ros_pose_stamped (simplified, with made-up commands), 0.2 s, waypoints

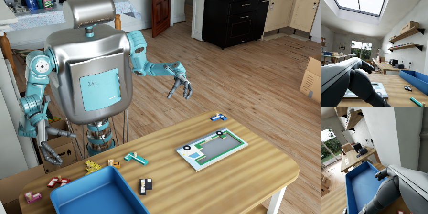R 465 -283 1023, 53 67 -52, 66 -71 -23, 96, tips 15 -12 123, 21 106 124, 4 106 125. L 338 317 984, 42 -75 -51, -89 -24 -38, 96, tips 15 11 123, 21 -104 125, 4 -105 125. Base. Camera 1310 -431 1706, -70 47 -54, 55 83 0
right_pose: {position: {x: 0.4648, y: -0.2827, z: 1.0229}, orientation: {x: -0.830, y: -0.268, z: -0.408, w: 0.269}}
right_gripper: {position: 0.0960}
right_thumb: {thumb_x: 0.0150, thumb_y: -0.0120, thumb_z: 0.1231}
right_index: {index_x: 0.0212, index_y: 0.1056, index_z: 0.1243}
right_middle: {middle_x: 0.0040, middle_y: 0.1063, middle_z: 0.1253}
left_pose: {position: {x: 0.3376, y: 0.3174, z: 0.9835}, orientation: {x: 0.630, y: -0.597, z: 0.474, w: 0.147}}
left_gripper: {position: 0.0960}
left_thumb: {thumb_x: 0.0152, thumb_y: 0.0108, thumb_z: 0.1234}
left_index: {index_x: 0.0212, index_y: -0.1041, index_z: 0.1247}
left_middle: {middle_x: 0.0041, middle_y: -0.1051, middle_z: 0.1253}
base: {forward: 0.0000, left: 0.0000, turn_left: 0.000}

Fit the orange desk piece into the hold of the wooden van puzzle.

left_pose: {position: {x: 0.3431, y: 0.2898, z: 0.9767}, orientation: {x: 0.601, y: -0.646, z: 0.445, w: 0.156}}
left_gripper: {position: 0.0788}
left_thumb: {thumb_x: 0.0152, thumb_y: -0.0002, thumb_z: 0.1244}
left_index: {index_x: 0.0212, index_y: -0.0921, index_z: 0.1257}
left_middle: {middle_x: 0.0041, middle_y: -0.0931, middle_z: 0.1253}
